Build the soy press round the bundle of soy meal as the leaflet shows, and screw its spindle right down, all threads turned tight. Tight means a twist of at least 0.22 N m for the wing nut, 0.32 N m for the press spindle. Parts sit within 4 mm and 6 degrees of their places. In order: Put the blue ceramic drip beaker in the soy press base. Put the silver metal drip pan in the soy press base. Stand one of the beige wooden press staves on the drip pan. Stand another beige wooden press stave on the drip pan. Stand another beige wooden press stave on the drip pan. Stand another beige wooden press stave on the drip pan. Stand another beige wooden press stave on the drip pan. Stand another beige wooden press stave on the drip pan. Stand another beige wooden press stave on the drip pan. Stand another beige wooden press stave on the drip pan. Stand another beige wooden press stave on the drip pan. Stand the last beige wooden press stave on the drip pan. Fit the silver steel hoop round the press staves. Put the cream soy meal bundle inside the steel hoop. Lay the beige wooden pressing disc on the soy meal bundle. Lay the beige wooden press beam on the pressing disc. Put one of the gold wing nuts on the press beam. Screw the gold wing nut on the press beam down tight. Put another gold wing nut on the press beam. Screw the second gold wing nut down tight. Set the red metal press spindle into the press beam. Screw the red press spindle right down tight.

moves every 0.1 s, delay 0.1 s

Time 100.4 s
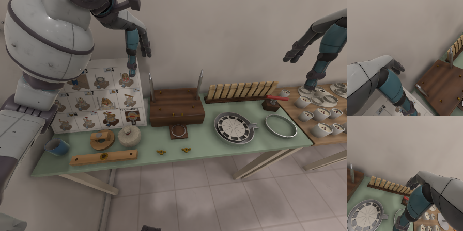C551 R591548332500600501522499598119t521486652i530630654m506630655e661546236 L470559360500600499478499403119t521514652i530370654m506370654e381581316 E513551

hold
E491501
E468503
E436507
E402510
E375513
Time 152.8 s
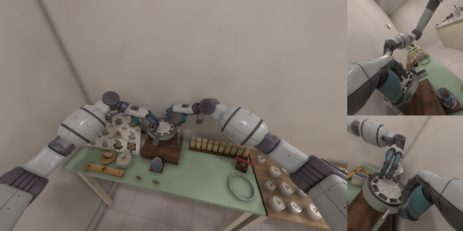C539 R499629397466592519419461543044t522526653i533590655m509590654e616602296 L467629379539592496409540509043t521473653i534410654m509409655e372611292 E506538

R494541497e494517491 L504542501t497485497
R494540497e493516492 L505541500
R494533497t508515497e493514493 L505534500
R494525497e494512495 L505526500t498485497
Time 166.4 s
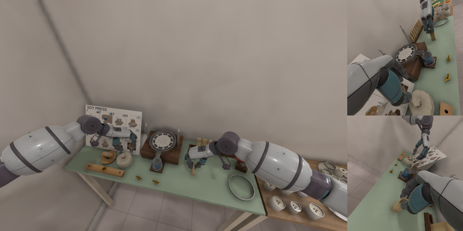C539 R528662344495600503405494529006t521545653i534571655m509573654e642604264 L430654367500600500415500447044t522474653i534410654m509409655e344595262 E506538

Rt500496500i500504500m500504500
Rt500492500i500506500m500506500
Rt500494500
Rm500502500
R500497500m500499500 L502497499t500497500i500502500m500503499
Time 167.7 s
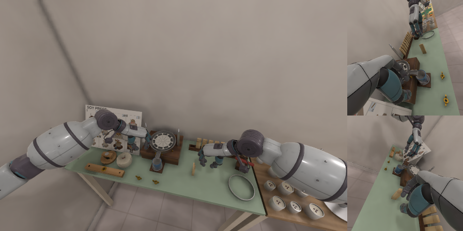C539 R548649337498600502415497553019t521538653i534578655m509578654e656591248 L458646360501600500406501467027t522467653i534420654m509419654e354604274 E506538

R534512488499514499500 L565501485500515499500t500501500i500499500
R517514495499507499500 L564501485500515499500t500501500i500499500
R506509499 L564502486499515499500t500497500i500502500m500502500
L565502485499514499500t500492499i500504499m500503499
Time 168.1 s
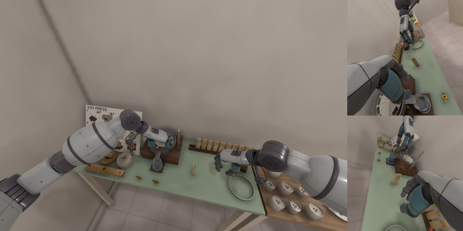C539 R564653331500600501429499570019t521538653i534578655m509578654e663583234 L485646353502600500401502489026t522466653i534420654m509420654e371614288 E506538

L565502484500514499500t499500500i500499500m500499500
L563505484500515499500t499501500i500498500
L561511485500514499500
L552517487500512499500
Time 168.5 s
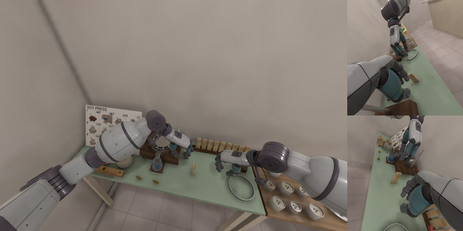C539 R564653331500600501429500570019t521538653i534578655m509578654e663583233 L513647347503600499401503510023t521463653i534420654m509420654e392621300 E506538

L533519492500507500500
L515516496500503500500
L504509499500501499500
hold
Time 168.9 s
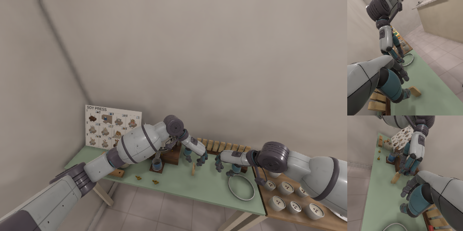C539 R564653331500600501429500570019t521538653i534578655m509578654e663583233 L528654343502600498403502522024t521464653i534420654m509420654e405625304 E506538

hold
hold
hold
hold
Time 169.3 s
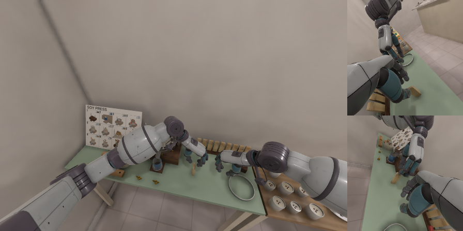C539 R564653331500600501429500570019t521538653i534578655m509578654e663583233 L528655343503600498403503523024t521464653i534420654m509420654e405626303 E506538

hold
L499508499501501500500
L499516499t500499500i500501500m500501500
L500520499t500496500i500504500m500504500
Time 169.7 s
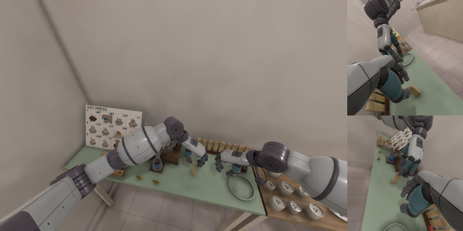C539 R564653331500600501429500570019t521538653i534578655m509578654e663583233 L528657343503600499403503523024t521464653i534420654m509420654e405626303 E506538

L500517500
L500511500t500496500i500504500m500505500
Lt500497500i500504500m500505500
Lt500497500i500504500m500505500
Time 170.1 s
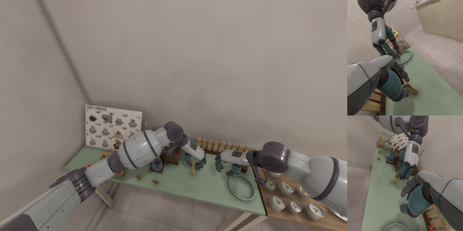C539 R564653331500600501429500570019t521538653i534578655m509578654e663583233 L528663342503600499403503523016t521460653i534424654m509424654e405628301 E506538

Lt500497500i500504500m500505500
Lt500497500i500504500m500505500
Lt500497500i500505500m500505500
Lt500501500i500505500m500505500
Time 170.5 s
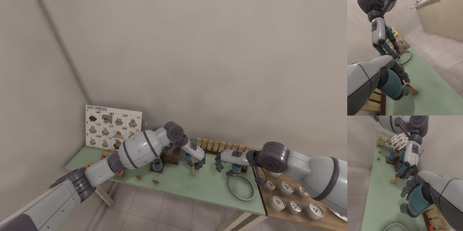C539 R564653331500600501429500570019t521538653i534578655m509578654e663583233 L528663342503600499403503523006t521457653i534429655m509431655e405628301 E506538

Lt500497499i500501499m500501499
Lt501488496i499503498m499504497
Lt502480493i498506497m499506496
Lt502479493i498509497m499509496
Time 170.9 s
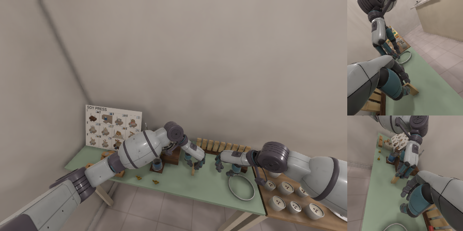C539 R564653331500600501429500570019t521538653i534578655m509578654e663583233 L528663342503600499403503523004t522455652i534431654m509432654e405628301 E506538

Lt502481494
hold
Lm499509495
hold
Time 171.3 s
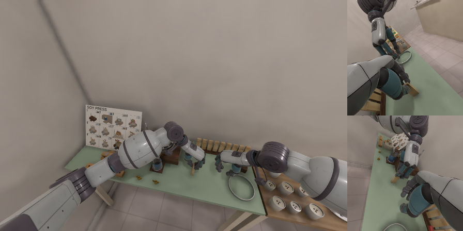C539 R564653331500600501429500570019t521538653i534578655m509578654e663583233 L528663342503600499403503523003t522454652i534431654m509432654e405628301 E506538

L500499500
L500492500
L500481500
L500467500
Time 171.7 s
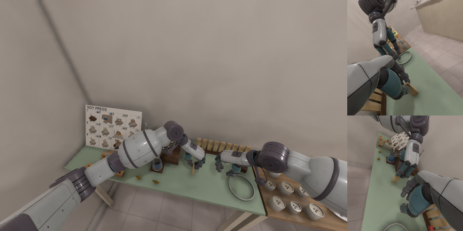C539 R564653331500600501429500570019t521538653i534578655m509578654e663583233 L528661342503600499403503524003t522454652i534431654m508432654e405628301 E506538

L499457501
L498446503500498500500
L497439505499496500500
L495436507499494500500
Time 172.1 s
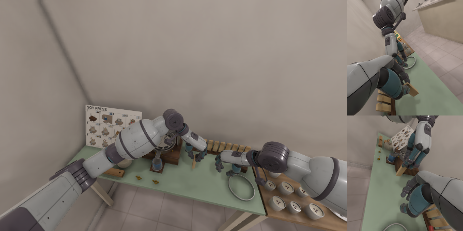C539 R564653331500600501429500570019t521538653i534578655m509578654e663583233 L528641343504600500402504522002t522454652i534431654m508432654e405622306 E506538

L492437510500492500500
L489440514500489500500
L485442519499485500500
L480447527499479500500
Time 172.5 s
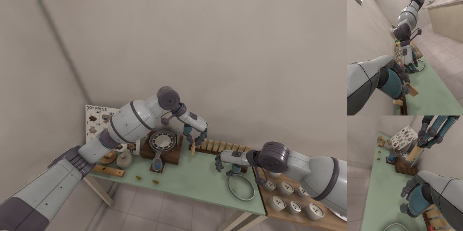C539 R564653331500600501429500570019t521538653i534578655m509578654e663583233 L524615348504600500400504508002t522454652i534431654m508432654e404612315 E506538

L475454533500474500500
L471468538500469500500
L469480541500466500500
L468491543500466501500
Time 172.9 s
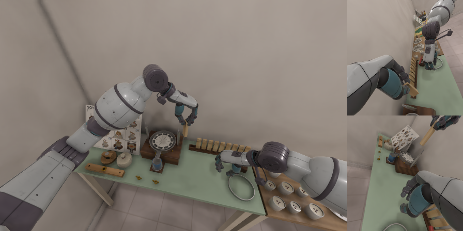C539 R564653331500600501429500570019t521538653i534578655m509578654e663583233 L513598363503600500405503468002t522454652i534431654m508432654e399603318 E506538

L468498544501466501500
L468505543501465501500
L468512543501465501500
L469523541501467501500
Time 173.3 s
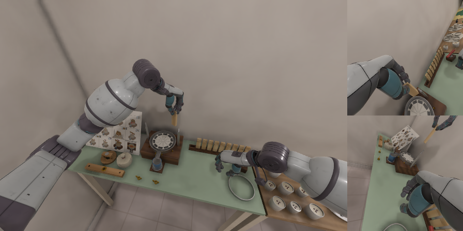C539 R564653331500600501429500570019t521538653i534578655m509578654e663583233 L501597379502600501429502430002t522454652i534431654m508432654e393600317 E506538

L471535539501469501500
L477547532502474501500
L483556524502481501500
L489560515501488501500e498522483
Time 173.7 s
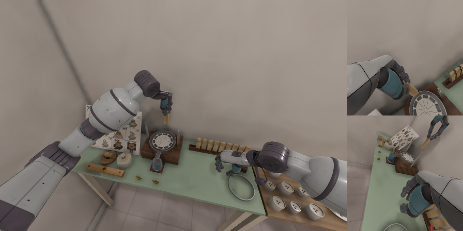C539 R564653331500600501429500570019t521538653i534578655m509578654e663583233 L488612397502600502469502405002t522454652i534431654m508432654e392604313 E506538

L493557509501493501500e498520484
L497546504e499516486
L500534500501499501500e500513489
L500517499
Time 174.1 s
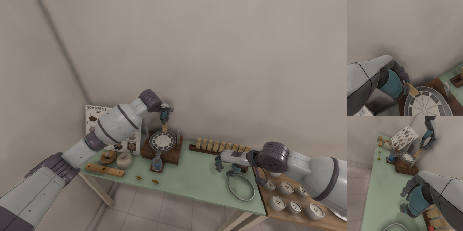C539 R564653331500600501429500570019t521538653i534578655m509578654e663583233 L486633400501600502478502402002t522454652i534431654m508432654e391613307 E506538

L500508499t501482494i498510496m500509496
hold
hold
hold
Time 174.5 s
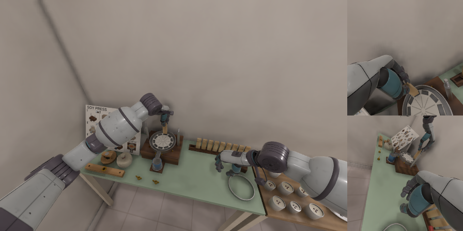C539 R564653331500600501429500570019t521538653i534578655m509578654e663583233 L485636400500600503479503402002t521454653i534431654m509432654e391614306 E506538

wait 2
L500501500
L500502500500501499500
L500504501
L499505501500501500500
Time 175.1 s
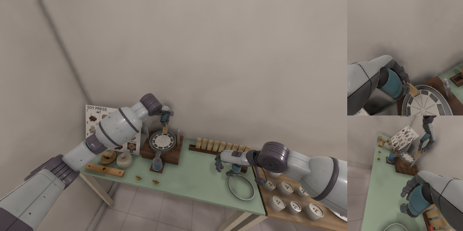C539 R564653331500600501429500570019t521538653i534578655m509578654e663583233 L486636400500600503478503402002t521454653i534431654m509432654e391615305 E506538

L500505500
L500506500
L500506500
L500506500
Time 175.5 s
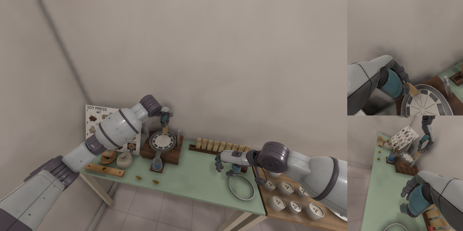C539 R564653331500600501429500570019t521538653i534578655m509578654e663583233 L485639400501600503477503403002t521454653i534431654m509432654e391615305 E506538

L500505500
L500506500
L500506500
L500506500
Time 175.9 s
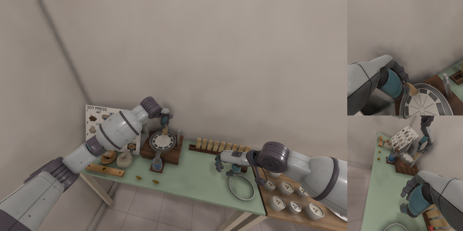C539 R564653331500600501429500570019t521538653i534578655m509578654e663583233 L485641400501600503477503403002t521454653i534431654m509432654e391616304 E506538

L500505500
L500505500
L500505500
hold
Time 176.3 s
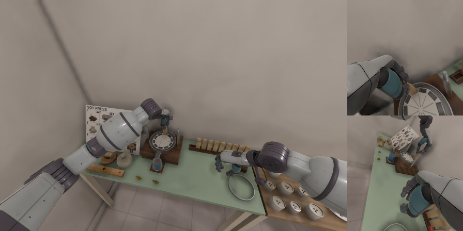C539 R564653331500600501429500570019t521538653i534578655m509578654e663583233 L485644400501600503477503403002t521454653i534431654m509432654e391617303 E506538

hold
Lt501486496i498507498m499507497
Lt500495499i499502499m500502499
Lt500501500i500499500m500499500
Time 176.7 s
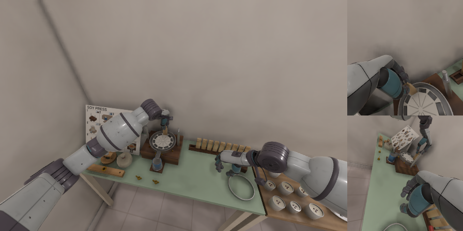C539 R564653331500600501429500570019t521538653i534578655m509578654e663583234 L485644401501600503477503403003t521455653i533431654m509432654e391617303 E506538

hold
Lt500501500i500499500m500499500
Li500499500m500499500
Lt500502500i500497500m500497500
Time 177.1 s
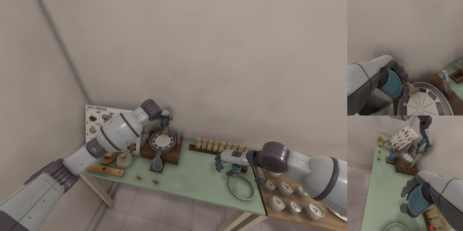C539 R564653331500600501429500570019t521538653i534578655m509578654e663583233 L485644400501600503477503403007t521457653i533429654m509430654e391617303 E506538

Lt500506500i500494500m500491500
Lt500506500
Lt500503500i500496500m500495500
R500499501500501500500t500498500i500502500m500502500 L500499500
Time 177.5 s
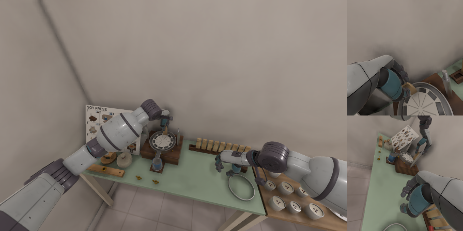C539 R564653331500600501429500570019t521538653i534578655m509578654e663583233 L485644400501600503477503403019t521462653i533424654m509422654e391617303 E506538

R500492504500502500500t500497500m500503500 L500492500
R501485510500506500500i500502500 L499482499
R503481527500515500500e497502513 L495470499
R505482543501525501500 L489462498
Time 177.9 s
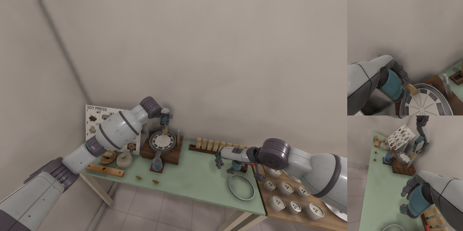C539 R565649334500600501434500575024t521536653i534580655m509580654e663583234 L485639400501600503477503403019t521462653i533423654m509422654e391616304 E506538

R506486555501531501500 L474458495
R507493559501533500500 L458462491499499500500e467478494
R507498561501534499500 L447470489498499500500e459477485
R506501560502534499500 L441477488e456479478
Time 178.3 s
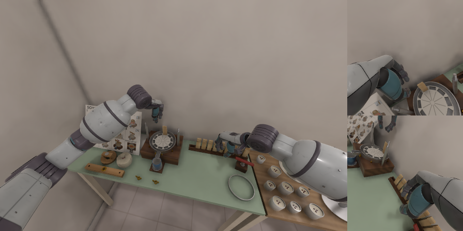C539 R567644357498600501472499596024t521535653i534580655m509581654e657590245 L472623397501600503478503402019t521462653i533423654m509422654e382609304 E506538

R506508558502533499500 L438486487498500500500e455481471
R506515552502530498500 L438493486498499500500e456481467
R504517536502521498500 L440497487498499500500
R501517518502511498500 L444504488
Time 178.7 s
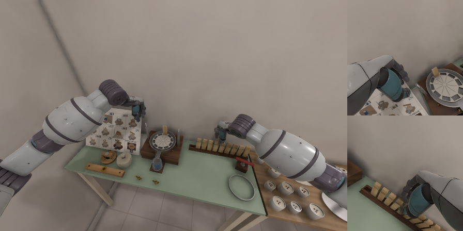C539 R571648380499600502517498599024t521535653i534580655m509581654e644603262 L447617392501600501479501402019t521462653i533423654m509422654e364600292 E506538

R501513505 L462511491
L480513494
L493510498
R500501501
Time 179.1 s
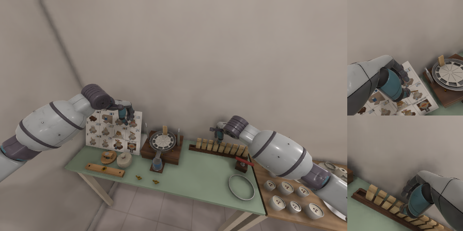C539 R571652383500600504523496597024t521535653i534580655m509581654e639607266 L432621389501600500479500402019t521462653i533423654m509422654e353596281 E506538

hold
hold
L500500500
hold
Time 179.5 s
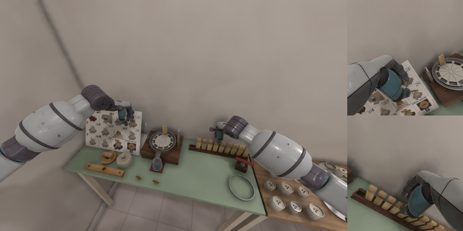C539 R571652383500600504522496597024t521535653i534580655m509581654e639607266 L432622389501600500479500402019t521462653i533423654m509422654e352596279 E506538

hold
hold
R500508500
R500515499t500502500i500498500m500499500
R499519499t500505500i500494500m500495500
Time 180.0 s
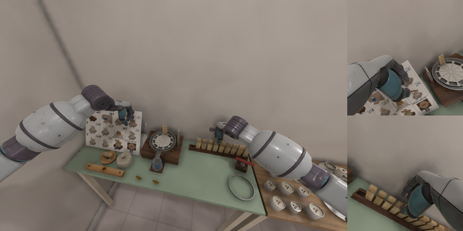C539 R571653383500600504522496597024t521535653i534580655m509581654e639608265 L432622389501600500479500402019t521462653i533423654m509422654e352596280 E506538

R500516500
R500510500t500505500i500494500m500495500
Rt500504500i500494500m500495500
R500500500t500504500i500494500m500495500
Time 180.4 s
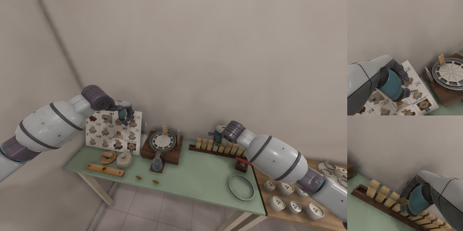C539 R571659383500600504522496597015t521540653i534575655m509576654e638610264 L432622389501600500479500402019t521462653i533423654m509422654e352596280 E506538

Rt500504500i500494500m500495500
Rt500504500i500494499m500495500
Rt500499500i499499499m500495500
R500501500t501505499i499496499m500499499
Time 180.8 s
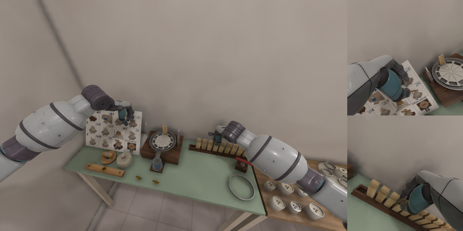C539 R571659383500600504522496597005t521543654i535568655m509570655e638610264 L432622389501600500479500402019t521462653i533423654m509422654e352596280 E506538

Rt501514496i498493498m500497498
Rt502522493i498489497m499494496
Rt502522492i497489496m499491496
R500495500t503522492i497487495m499490495
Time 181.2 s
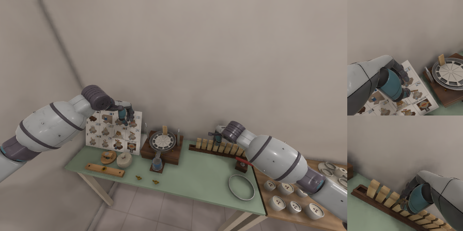C539 R571659383500600504522496597003t521545653i534567655m509569654e638611264 L432622389501600500479500402019t521462653i533423654m509422654e352596280 E506538

R500486500e503492504
R501473500
R501461500
R500455500499500500500
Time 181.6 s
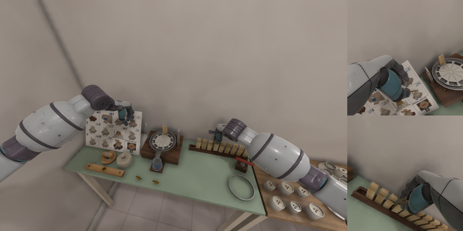C539 R570656383500600504522496597002t521545653i534567655m509569654e639608265 L432622389501600500479500402019t521462653i533423654m509422654e352596280 E506538

R499452501
R492460495499492500500e508482506
R480474483500479500500e514483496
R472491473500469500500e516487487
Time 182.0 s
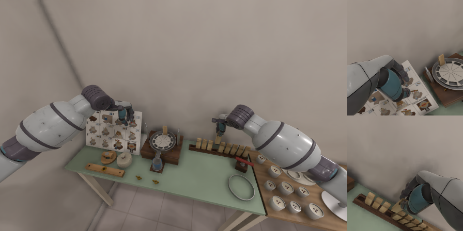C539 R570635382500600504518496598002t521545653i534567655m509569654e641602268 L432622389501600500479500402019t521462653i533423654m509422654e352596280 E506538

R468503469499465501500e514491485
R467509469499464501500
R467514469499464501500
R467517470500464502500
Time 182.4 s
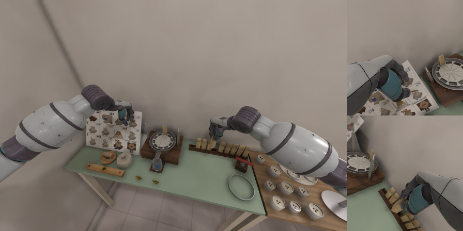C539 R556634370500600503471497596002t521545653i534567655m509569654e647597264 L432622389501600500479500402019t521462653i533423654m509422654e352596280 E506538

R466518470500464502500
R467520469499464502500
R467522469499464501500
R467526470499465501500
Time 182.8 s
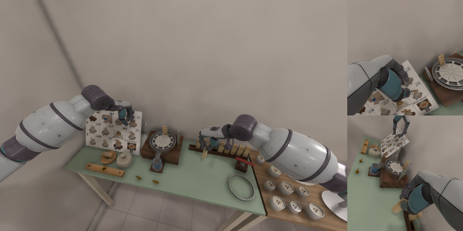C539 R542641357498600503427497568002t521545653i534567655m509569654e647597262 L432622389501600500479500402019t521462653i533423654m509422654e352596280 E506538

R467532471499466501500
R474533477499473501500
R485529487499484501500e490510506
R495520495499494501500e495505502
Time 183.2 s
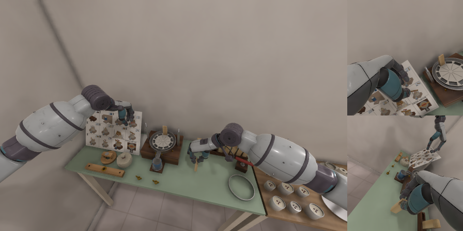C539 R531652346497600502405497531002t521545653i534567655m509569654e642602266 L432622389501600500479500402019t521462653i533423654m509422654e352596280 E506538

R499510498
hold
hold
hold
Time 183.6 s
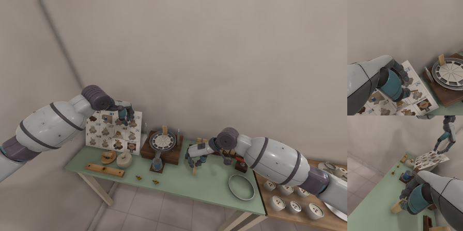C539 R528659344496600501403496523002t521545653i534567655m509569654e641603267 L432622389501600500479500402019t521462653i533423654m509422654e352596280 E506538

hold
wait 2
R499500500501502500500
R498500500502505501500
R498501500502505501500
